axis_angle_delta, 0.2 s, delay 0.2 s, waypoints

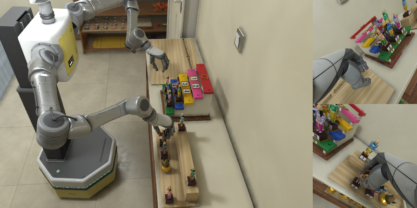R 617 -367 86, 0 0 -100, 99 11 0, 10, tips 17 38 134, 25 64 135, 6 64 135, -11 58 131. L 590 123 101, 20 -7 -98, -93 31 -21, 27, tips 15 -29 134, 25 -72 135, 6 -73 135, -11 -73 131. Base. Camera 605 -1189 1045, -2 73 -68, 100 4 1

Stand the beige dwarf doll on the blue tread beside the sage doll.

right position: -0.2 0.4 1.4; rotation: -0.05 -0.07 -1.00 0.5; gripper: 0.0; thumb: 0.1 1.2 -0.3; index: -0.1 -0.8 -0.3; middle: 0.0 -0.4 -0.2; ring: 0.0 0.0 0.0
left position: 0.0 0.1 0.0; gripper: 2.7; thumb: 0.0 0.1 0.0; index: 0.0 0.0 0.0; middle: 0.0 0.0 0.1
base: 0.0 0.0 0.0
